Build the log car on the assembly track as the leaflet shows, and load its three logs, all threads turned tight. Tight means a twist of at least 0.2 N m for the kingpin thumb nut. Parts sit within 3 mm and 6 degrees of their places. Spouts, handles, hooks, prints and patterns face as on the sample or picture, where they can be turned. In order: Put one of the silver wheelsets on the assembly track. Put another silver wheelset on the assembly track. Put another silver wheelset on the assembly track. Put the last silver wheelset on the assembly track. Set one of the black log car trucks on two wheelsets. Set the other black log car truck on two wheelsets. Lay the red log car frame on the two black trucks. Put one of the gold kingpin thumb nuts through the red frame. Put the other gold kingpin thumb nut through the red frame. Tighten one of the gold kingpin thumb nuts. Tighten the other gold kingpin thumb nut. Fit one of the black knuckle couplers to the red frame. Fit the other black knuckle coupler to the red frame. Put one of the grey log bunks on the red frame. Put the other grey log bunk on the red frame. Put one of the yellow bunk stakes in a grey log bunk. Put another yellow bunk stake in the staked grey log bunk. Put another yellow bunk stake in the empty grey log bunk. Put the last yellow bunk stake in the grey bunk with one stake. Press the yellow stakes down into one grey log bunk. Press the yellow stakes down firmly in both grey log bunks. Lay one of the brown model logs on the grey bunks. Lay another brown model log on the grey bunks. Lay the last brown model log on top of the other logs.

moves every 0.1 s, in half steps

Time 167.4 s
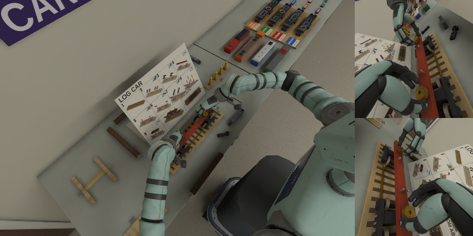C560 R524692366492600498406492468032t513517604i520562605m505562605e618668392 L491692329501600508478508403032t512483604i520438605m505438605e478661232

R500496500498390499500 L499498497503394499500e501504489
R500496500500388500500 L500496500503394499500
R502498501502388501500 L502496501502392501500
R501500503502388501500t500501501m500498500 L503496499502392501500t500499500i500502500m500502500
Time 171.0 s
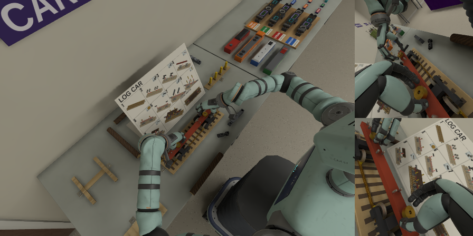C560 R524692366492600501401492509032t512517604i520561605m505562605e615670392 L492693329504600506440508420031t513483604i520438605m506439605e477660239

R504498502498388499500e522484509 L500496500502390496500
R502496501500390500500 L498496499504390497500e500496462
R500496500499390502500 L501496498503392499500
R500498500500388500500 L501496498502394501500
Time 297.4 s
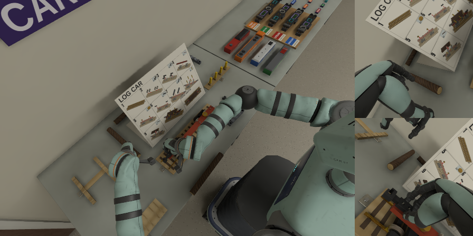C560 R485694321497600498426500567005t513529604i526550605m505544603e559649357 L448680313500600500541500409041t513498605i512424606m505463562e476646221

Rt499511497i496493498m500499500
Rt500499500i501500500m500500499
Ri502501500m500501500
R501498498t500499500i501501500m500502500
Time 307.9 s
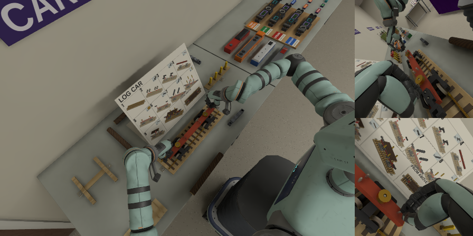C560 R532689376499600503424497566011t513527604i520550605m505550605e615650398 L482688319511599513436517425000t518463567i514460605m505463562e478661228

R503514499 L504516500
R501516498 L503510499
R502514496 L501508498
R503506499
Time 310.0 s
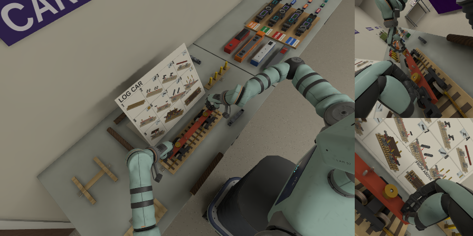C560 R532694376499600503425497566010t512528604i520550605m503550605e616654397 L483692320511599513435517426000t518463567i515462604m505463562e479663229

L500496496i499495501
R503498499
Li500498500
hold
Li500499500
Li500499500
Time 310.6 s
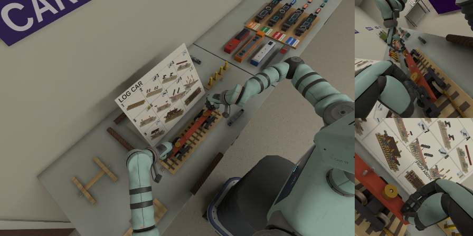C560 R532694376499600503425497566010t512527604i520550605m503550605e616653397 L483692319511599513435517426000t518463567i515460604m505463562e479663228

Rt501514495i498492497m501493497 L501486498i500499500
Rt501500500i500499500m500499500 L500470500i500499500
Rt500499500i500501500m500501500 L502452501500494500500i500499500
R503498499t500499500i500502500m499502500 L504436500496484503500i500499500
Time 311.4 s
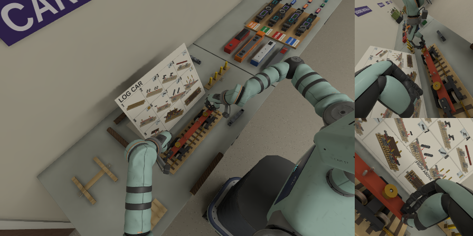C560 R532693376499600503425497566019t512523604i520555606m503555605e615653397 L483667319503600507462507408000t518463567i515463604m505463562e475644226

R498448504t500497500m502503500 L504420502489458503500i499500500
R491430509i500501500 L503442499493470501500
R485414512t501500500 L501464498495482502500i500499501
R481402515499500502500m501500500 L501484498i500498501
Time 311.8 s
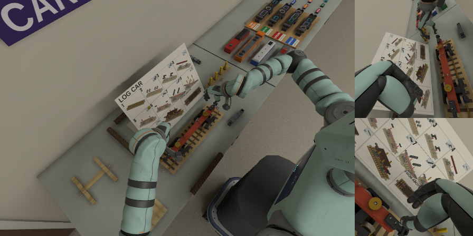C560 R531682378499600503425497566025t512520604i520558606m505558606e613644398 L483655319500600501484501401000t518463567i515462604m505463562e474633227

R482400518 Li500498501
R482402518499500502500
R485416512
R491440509
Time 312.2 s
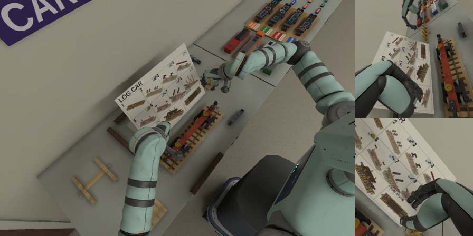C560 R526659382498600502425497566025t513520604i520558606m506558605e610632398 L483654319500600500485500401000t518463567i515460605m505463562e474632227

R495464506
R499484502
hold
hold
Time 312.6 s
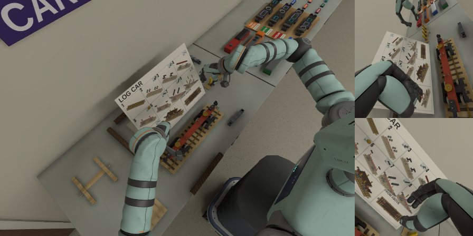C560 R525654382498600502425497566025t513520604i520558606m506558605e609630397 L483654319500600500485500401000t518463567i515460605m505463562e474632227

hold
hold
B500494506
B499482516
B498470527
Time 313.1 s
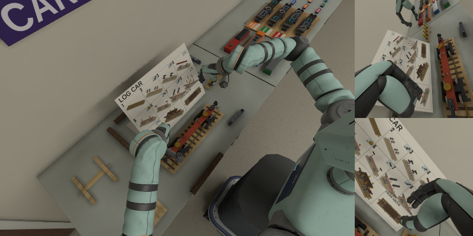C560 R523654382498600503423497564025t513520604i520558606m506558605e609630400 L483655318500600500487500401000t518463567i515460605m505463562e478632227

R513498510 B498459536
B498450544
B498443551
B499439555
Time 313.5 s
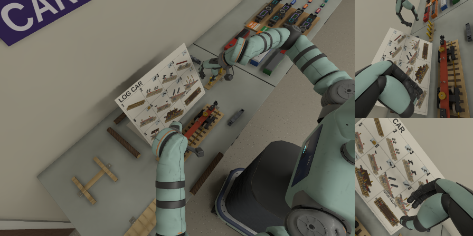C560 R524654389497600502414497551025t513520604i520558606m506558605e606630416 L494654319500600500503500400000t518463567i515460605m505463562e498632227

B499437556
B498438555
B498441553
B499447547
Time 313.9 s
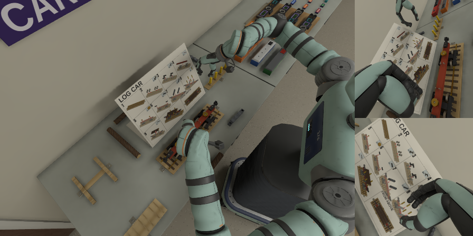C560 R523654394497600501408497538025t513520604i520558606m506558605e598630435 L503654321500600500517500402000t518463567i515460605m505463562e524632231

B499456540
B498466531
R497496490500500500500 B499477520
B500490509
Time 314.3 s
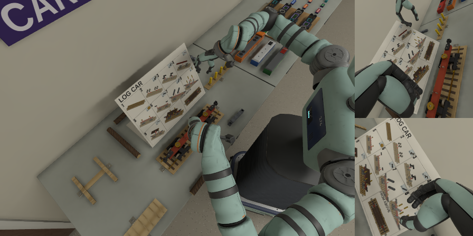C560 R521654398497600500404497529025t513520604i520558606m506558605e592630445 L509654324500600500527500404000t518463567i515460605m505463562e539632235

hold
hold
hold
hold
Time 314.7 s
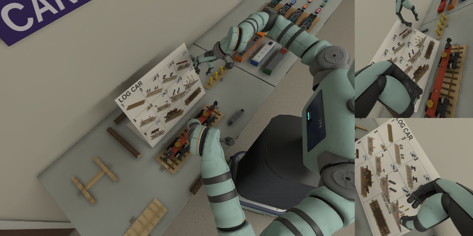C560 R520654397497600501404497529025t513520604i520558606m506558605e591630446 L508654322500600500527500404000t518463567i515460605m505463562e539632235

R505498506
hold
hold
hold
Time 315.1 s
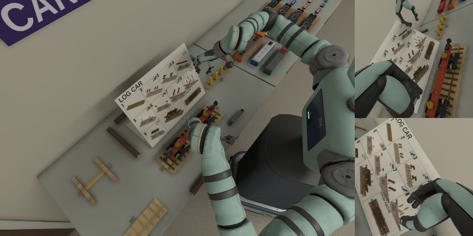C560 R521654398497600501404497529025t513520604i520558606m506558605e592630446 L509654323500600500527500404000t518463567i515460605m505463562e539632235

hold
R502506499e498502501 L502506499e497508502
R501522502e498506504 L501520502e494520502
R500538503499500498500e495516506 L500536503499500498500e490534500
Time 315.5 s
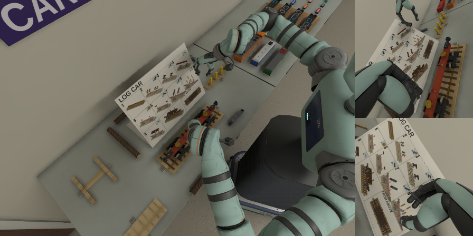C560 R521658397497600501404497529025t513520604i520558606m506558605e592630446 L509658323500600500527500404000t518463567i515460605m505463562e539634235

R498548501e493526508 L498548501e487544500
R500552500e492532509 L500552500e488548497
R502544499e491534507 L502544499e489546496
R504538499500500500500e491534507 L504538499e489544499
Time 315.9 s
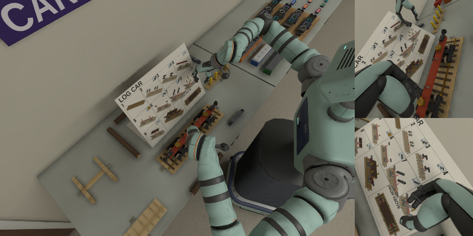C560 R520669398498600500404498529025t513520604i520558606m506558605e590637449 L508669323501600499527499404000t518463567i515460605m505463562e536644234

R504530499e489530506 L504530499e489538499
R504530499e489530506 L504532499e487538500
R503532500e489532506 L503534500e487542500
R503528500e492526506 L503528500e489538499
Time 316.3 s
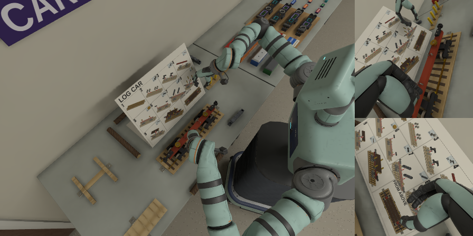C560 R520677398498600500404498529025t513520604i520558606m506558605e589643450 L508677323501600499527499404000t518463567i515460605m505463562e534653233

R506516498501500502500e494518505 L504514499501500502500e489528499
R508500497 L508500497e493516498
L506494498
hold
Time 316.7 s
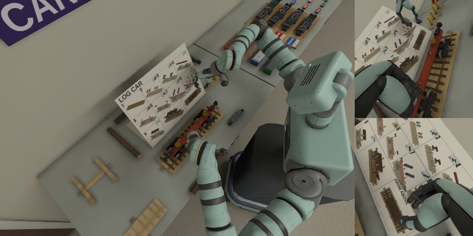C560 R520679397497600501404497529025t513520604i520558606m506558605e588645451 L509678322500600500527500404000t518463567i515460605m505463562e533656232

hold
hold
E502499
E519489
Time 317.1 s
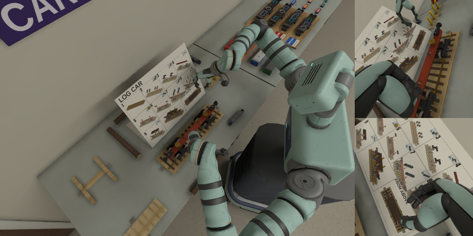C560 R521679397497600501404497529025t513520604i520558606m506558605e588645451 L509679323500600500527500404000t518463567i515460605m505463562e533656232

E548472
E581452
E604439
E609436
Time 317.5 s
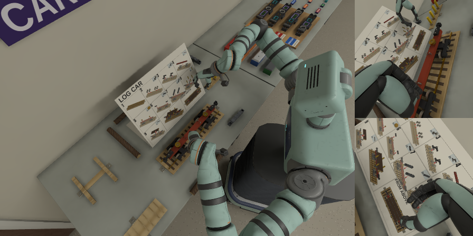C560 R521679397497600501404497529025t513520604i520558606m506558605e588645451 L509679322500600500527500404000t518463567i515460605m505463562e533656232

E594445
E563463
hold
hold
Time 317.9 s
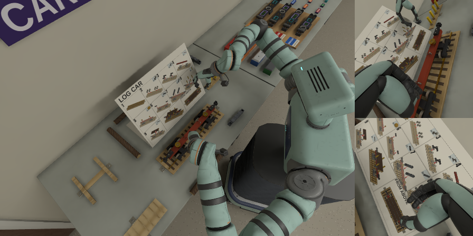C560 R521679397497600501404497529025t513520604i520558606m506558605e588645451 L509679322500600500527500404000t518463567i515460605m505463562e533656232

hold
hold
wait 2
R517498515500510500500t500499500i500501500m500502500
R533500535500520500500
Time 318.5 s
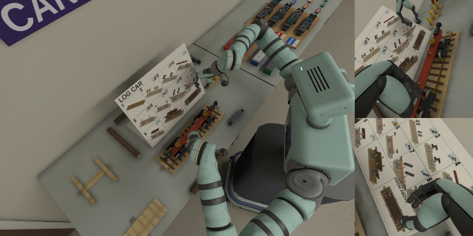C560 R522679399497600501405497531026t513520604i520558606m506558606e589645451 L509679322500600500527500404000t518463567i515460605m505463562e533656232

R550500554500532500500
R565502569500542500500
R573504577498546500500
R573502581498550498500
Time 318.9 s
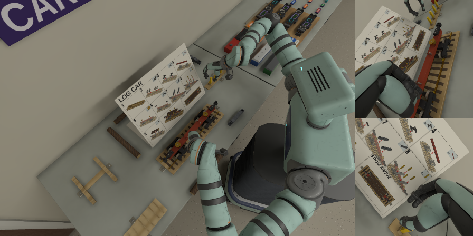C560 R535680413497600501418497557028t513519604i520559606m506560606e604641457 L509679322500600500527500404000t518463567i515460605m505463562e533656232

R572502585500552498500
R566504587502554498500
R552506592500558498500
R532506595500562498500
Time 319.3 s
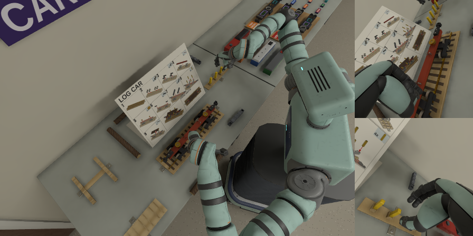C560 R548682432498600501448498585028t513519604i520559606m506560606e619639460 L509679323500600500527500404000t518463567i515460605m505463562e533656232

R506508596500564498500
R482508593500564498500
R458508588500562498500
R437508583502558500500
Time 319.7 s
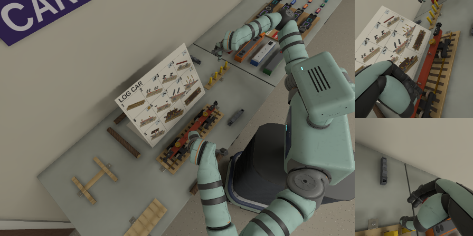C560 R545684453500600500493500600028t513519604i520559606m506560606e615640460 L509679323500600500527500404000t518463567i515460605m505463562e533656233

R425508575502554500500
R419508569502552500500e397500466
R415506568502550502500e388496453
R415504564502548502500e381508439
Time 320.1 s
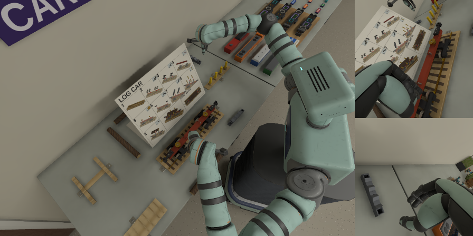C560 R530686467501600499529500596028t513519604i520559606m506560606e594640453 L509679323500600500527500404000t518463567i515460605m505463562e533656232

R428512555502546502500
R446522542504540502500
R469530523504532502500
R488534506502524502500
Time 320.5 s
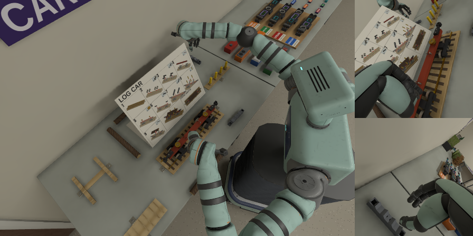C560 R515691479501600500560500580028t513519604i520559606m506560606e573647440 L508679323500600500527500404000t518463567i515460605m505463562e533656232

R500520500502512502500
hold
R504498498
hold
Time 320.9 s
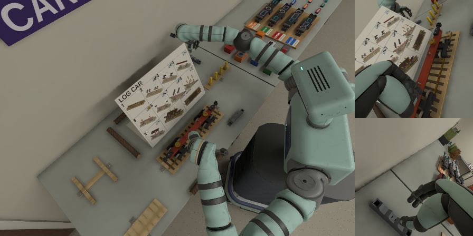C560 R514694479500600500564500576028t513519604i520559606m506560606e571650438 L509679323500600500527500404000t518463567i515460605m505463562e533656232

hold
R504516496500502502500
R508536494
R508550496
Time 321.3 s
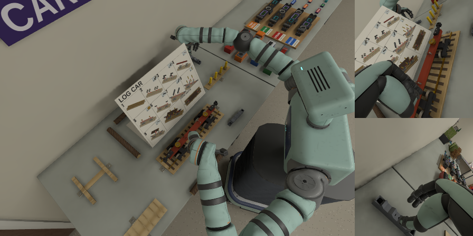C560 R514697478499600500565500576028t513519604i520559606m506560606e572651439 L509679322500600500527500404000t518463567i515460605m505463562e533656232

R506556498498500500500t500502500i500498500m500497500
R506550498t500505499i500497499m500497499
R504534498t500502500i500498500m500498500
R504514498
